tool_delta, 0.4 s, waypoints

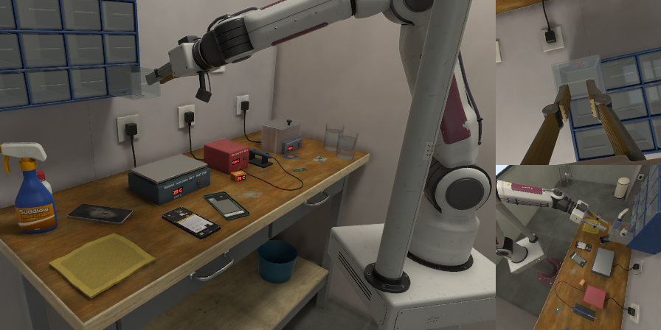R -219 143 929, -70 39 59, -64 0 -76, 27. Camera 1354, 2 37 93, 100 -5 0

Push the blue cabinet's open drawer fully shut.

R507499521498495500500
